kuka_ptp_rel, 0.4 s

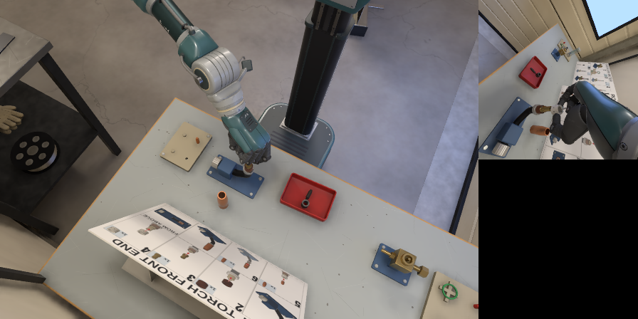R joints 96 38 -109 110 80 -34 -17, 516 28 167, 33 -2 -94, 5 100 0, 6, tips 18 31 107, 18 60 108, 7 44 65, -10 42 58, -22 41 52. Torso joints 773. Camera 801 180 863, -36 -21 -91, -50 86 -1

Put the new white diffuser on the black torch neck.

PTP_REL {A1 -0.34, A2 -0.79, A3 0.09, A4 -0.23, A5 -0.98, A6 -0.02, A7 1.11}
GRIP(1.8)
